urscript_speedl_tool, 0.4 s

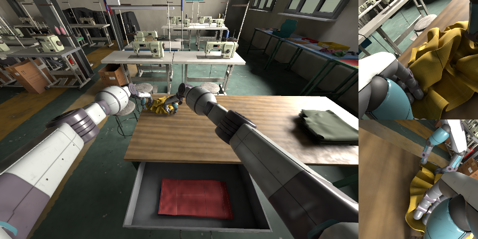R -66 651 745, 2 100 5, -92 0 39, 32, tips 21 32 153, 30 84 155, 6 85 155. L -273 650 815, 2 100 3, -47 4 -88, 39, tips 21 -27 153, 30 -86 154, 6 -87 154. Base. Head 0 45. Camera 1472, 0 71 71, 100 0 0

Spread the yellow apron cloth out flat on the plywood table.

speedl(in_tool([0.000, 0.000, 0.000, 0.00, 0.00, 0.00]), a=5) # right
rq_move(184) # right
set_thumb([0.000, 0.000, 0.000]) # right
set_index([0.000, 0.000, 0.000]) # right
set_middle([0.000, 0.000, 0.000]) # right
speedl(in_tool([0.000, 0.000, 0.000, -0.05, -0.01, 0.00]), a=5) # left
rq_move(200) # left
set_thumb([0.000, -0.003, -0.001]) # left
set_index([0.000, 0.004, 0.001]) # left
set_middle([0.000, 0.006, -0.001]) # left
set_base([0.000, 0.000, 0.000])
set_head([0.00, 0.00])
